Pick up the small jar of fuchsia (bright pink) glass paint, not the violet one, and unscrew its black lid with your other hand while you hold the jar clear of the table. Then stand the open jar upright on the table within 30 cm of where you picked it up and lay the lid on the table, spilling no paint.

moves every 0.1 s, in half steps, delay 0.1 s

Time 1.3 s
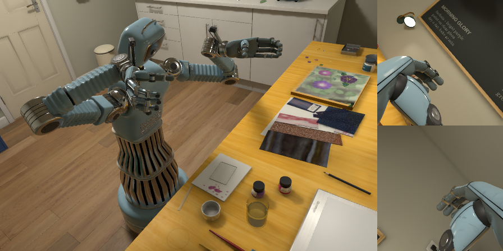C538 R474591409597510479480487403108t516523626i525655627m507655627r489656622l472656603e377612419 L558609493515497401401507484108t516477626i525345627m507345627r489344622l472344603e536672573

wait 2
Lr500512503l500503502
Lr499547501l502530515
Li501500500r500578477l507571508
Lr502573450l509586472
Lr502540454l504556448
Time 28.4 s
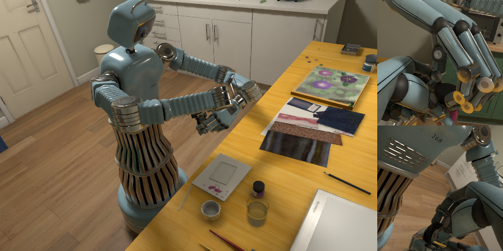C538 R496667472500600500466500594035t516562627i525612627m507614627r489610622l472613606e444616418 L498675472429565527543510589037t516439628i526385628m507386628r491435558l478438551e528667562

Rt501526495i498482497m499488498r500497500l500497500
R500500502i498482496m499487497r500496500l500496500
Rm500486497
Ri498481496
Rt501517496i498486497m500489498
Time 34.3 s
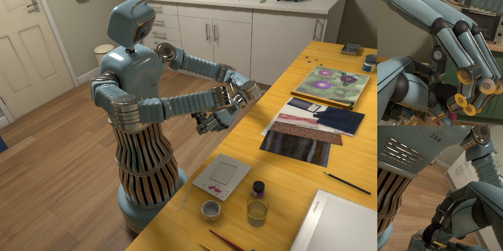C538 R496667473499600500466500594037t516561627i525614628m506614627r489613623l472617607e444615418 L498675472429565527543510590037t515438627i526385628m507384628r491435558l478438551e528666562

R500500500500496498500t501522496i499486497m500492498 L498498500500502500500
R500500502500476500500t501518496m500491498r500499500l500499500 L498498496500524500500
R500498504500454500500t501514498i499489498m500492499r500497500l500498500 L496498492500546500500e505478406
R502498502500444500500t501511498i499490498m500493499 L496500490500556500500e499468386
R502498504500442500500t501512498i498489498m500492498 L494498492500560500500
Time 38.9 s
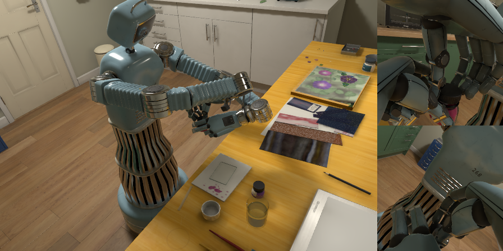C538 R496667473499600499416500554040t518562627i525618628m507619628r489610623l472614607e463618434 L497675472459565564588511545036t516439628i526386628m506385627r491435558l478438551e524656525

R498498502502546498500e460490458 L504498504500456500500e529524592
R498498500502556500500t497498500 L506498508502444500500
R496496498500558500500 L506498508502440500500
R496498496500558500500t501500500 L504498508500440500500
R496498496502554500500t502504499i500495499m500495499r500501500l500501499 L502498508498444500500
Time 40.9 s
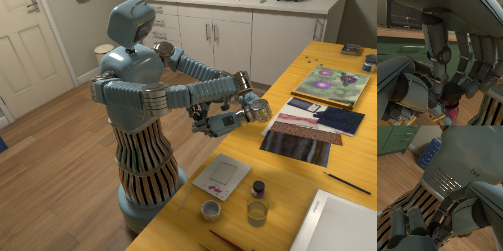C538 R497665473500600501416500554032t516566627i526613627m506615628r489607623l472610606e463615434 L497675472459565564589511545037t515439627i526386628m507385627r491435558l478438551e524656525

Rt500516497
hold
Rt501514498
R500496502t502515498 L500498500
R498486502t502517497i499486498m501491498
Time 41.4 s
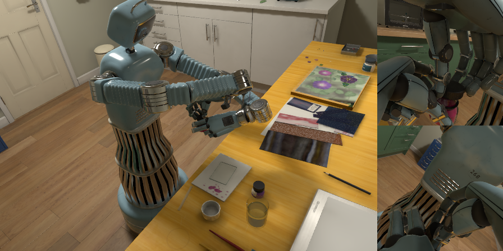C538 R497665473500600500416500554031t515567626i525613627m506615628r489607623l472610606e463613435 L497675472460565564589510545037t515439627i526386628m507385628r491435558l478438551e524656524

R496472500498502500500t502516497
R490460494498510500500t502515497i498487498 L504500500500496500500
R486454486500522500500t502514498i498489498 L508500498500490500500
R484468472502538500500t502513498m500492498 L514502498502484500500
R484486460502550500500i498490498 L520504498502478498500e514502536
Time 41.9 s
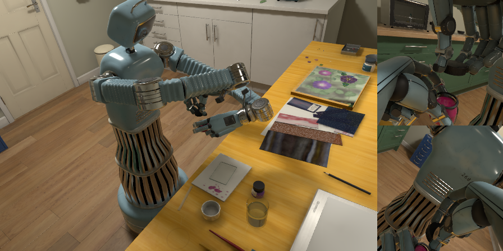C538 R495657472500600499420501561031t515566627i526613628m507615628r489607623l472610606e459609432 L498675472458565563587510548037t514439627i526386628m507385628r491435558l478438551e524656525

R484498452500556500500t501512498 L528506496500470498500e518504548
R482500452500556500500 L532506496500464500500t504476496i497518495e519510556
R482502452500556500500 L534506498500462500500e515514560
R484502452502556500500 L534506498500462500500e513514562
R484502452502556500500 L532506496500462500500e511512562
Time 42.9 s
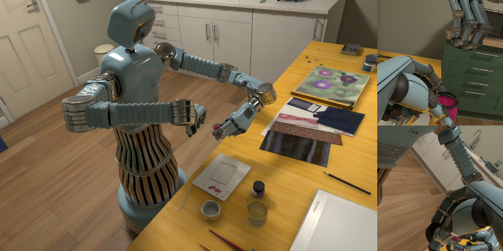C538 R486657445500600499513501599032t515566627i525613627m507615627r489607623l472610606e413606409 L513679468429565527541507591037t516439628i525385628m506385628r491435558l478438551e530661554

R475536386500542500500 L530508498500462500500
R475538384500538498500e454510498 L528506498500462500500
R475540384500536500500 L530506498502462500500
R475540384498536500500 L530506498502462500500
R475542384498536500500 L530508498500462500500
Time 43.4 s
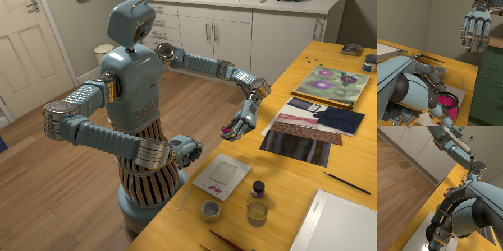C538 R479666415500600501550499587032t515566627i525613627m507615627r489607623l472610606e397610408 L522681465424565501506506600037t516439628i525385628m506385628r491435558l478438551e529663569

R477540386498536500500 L528508498500462500500
R477542386498536500500 L528512498500462500500e492490546
R477546388498534500500 L528520498500462500500
R481568406498530500500 L522542498500468500500
R487586428498522500500 L516560498500476500500
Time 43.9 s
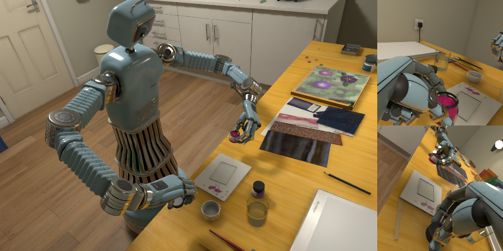C538 R472680381500600501578499562032t515566627i525613627m507615627r489607623l472610606e396617406 L531685463430566472468506594037t516439628i525385628m506385628r491435558l478438551e527662581

R494584460498512502500 L510560500500486502500
R500570488 L504548500
R502550502 L500534502
R502538502 L498524500
R502526500 L498516500
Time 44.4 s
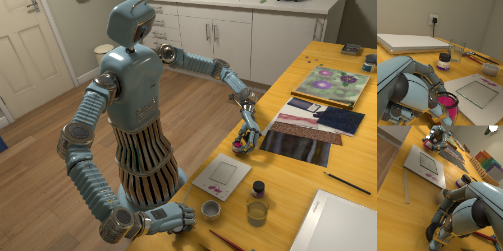C538 R470699373500600501583500556032t515566627i525613627m507615627r489607623l472610606e402629405 L533698463432565466459505591037t516439628i525385628m506385628r491435558l478438551e523668583

R502516502498500500500 L500512502
R500508502 L500506502
R498504502 L500502500t501477496
hold
R500500500
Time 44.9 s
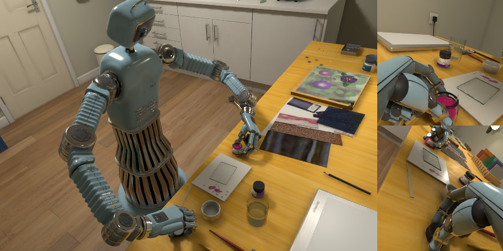C538 R470702374500600500583501556032t515566627i525613627m507615627r489607623l472610606e402631405 L533701463432565466460505591037t516439628i525385628m506385627r491435558l478438551e522670582

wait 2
Rt502509499i499492499m500494499 Lt501482498i499514497m500512497
Rt501503500i500497500m500498500 Lt500494499i500505499m500504499
Rt500499500i500501500m500501500r500501500l500501500 Lt500501500i500499500m500499500
Rt499497500i500503500m500503500r500504500l500504500 Lt500503500i499497500m500497500
Rt500496500i500505500m500505500r500506500l500506500 Lt500504501i499495500m500495500
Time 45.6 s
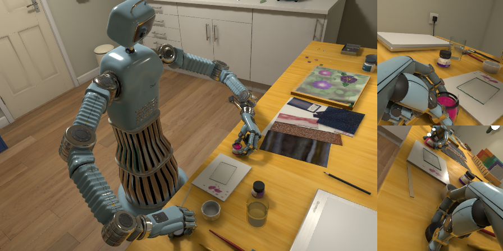C538 R470702373500600500583501556034t515564627i526614628m507616628r489608623l472610606e402631405 L533701463432565466459505591039t516440628i526385628m506384627r491435558l478438551e522670582

Rt500490501i499509500m500509500r500514500l500514500 Lt500511501i500488500m500488500r500503504l501502504
Rt501492501i499506500m500507500r500511500 Lt500512500m500490500r500501509l501503505
Rt501496500i500502499m500500499l500507500 Lt500505500i501494500m500495500r500499506l500500505
R500498500i500499500 L500498502t500499499r500500504l501500504
R500488500t500501500i500499500 L506492504i500501500r500500503
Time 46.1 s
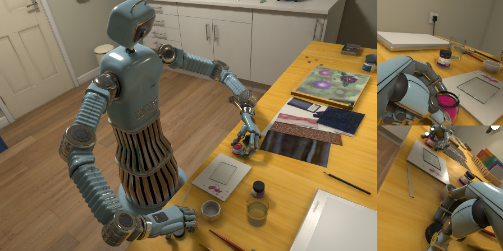C538 R470702373500600500583501556052t515555628i525623628m507625628r489621623l472624606e402631405 L533701463432565466459505591063t516452628i525372628m507372627r491437564l479440556e522670582

R500474502500500498500 L514482508l501500502
R498458502502500498500 L522474512r499500503l501500502
R494446500504500496500 L528466518r499500503l501500502
R488430498508500488500 L534454526r500500503l501500502e512468514
R478420500514500480500 L536442532l501500502
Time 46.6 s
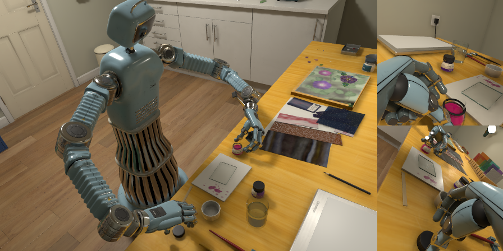C538 R470694373501600501583498556049t516556628i525621627m507622627r489622623l472625606e400627405 L537696465432565466459505591059t516449628i525373628m507373628r490437569l479440560e523668583

R472426498516500476500 L528434534
R472442498518500474500 L516432534r500500501
R472452498520500474500 L504444528l500499501
R472456498520500474500 L498460520
R478466498516500478500 L496480512500500500500
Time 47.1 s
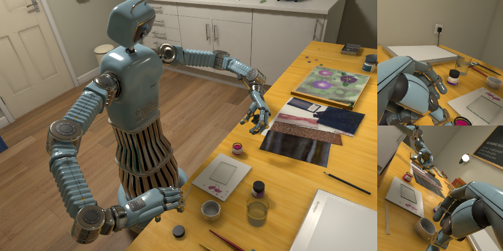C538 R465677374521597513580475554049t516556628i525621628m507622627r489622623l472625606e393626406 L544680473432565466459505591059t516449628i525373628m507373628r491437572l480440562e525658590

R484478500512500484500 L498494504
R492490500
hold
hold
hold
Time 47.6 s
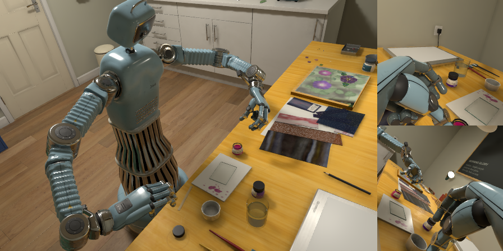C538 R461670374535591523575458551049t516556628i525621628m507622627r489622623l472625606e392629406 L543677475432565466459505591059t516449628i525373628m507373628r491437572l479439563e525656591

hold
hold
hold
hold
hold
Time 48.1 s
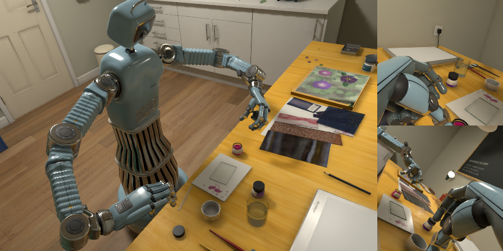C538 R461670374535591523575458551049t516556628i525621628m507622627r489622623l472625606e392629406 L543677475432565466459505591059t516449628i525373628m507373628r491437572l479439563e525656591

hold
hold
hold
hold
hold
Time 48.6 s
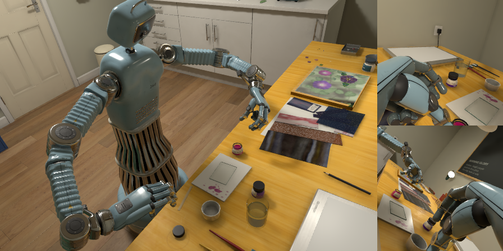C538 R461670374535591523576458551049t516556628i525621628m507622627r489622623l472625606e392629406 L543677475432565466459505591059t516449628i525373628m507373628r491437572l479439563e525656591

done
